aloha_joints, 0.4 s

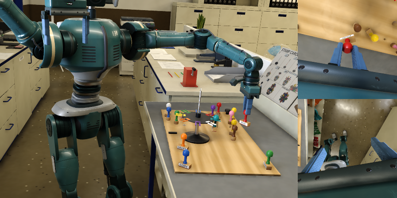R joints -21 136 48 96 -46 100 -143, 389 -269 480, 0 0 -100, 0 -100 0, 110. L joints 101 60 -117 64 103 -76 -122, 512 506 162, 1 1 -100, -84 55 0, 23. Torso joints 478. Base. Camera 1334 -678 621, -75 58 -30, 60 80 5
[1.761, 1.054, -2.049, 1.118, 1.789, -1.328, -2.135, 0.21, -0.371, 2.365, 0.831, 1.675, -0.800, 1.739, -2.491, 1.00, 0.478, 0.000, 0.000, 0.000]

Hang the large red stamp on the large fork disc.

[1.896, 1.353, -2.085, 1.587, 1.640, -1.375, -1.914, 0.00, -0.372, 2.362, 0.829, 1.683, -0.803, 1.733, -2.488, 1.00, 0.480, 0.000, 0.000, 0.000]
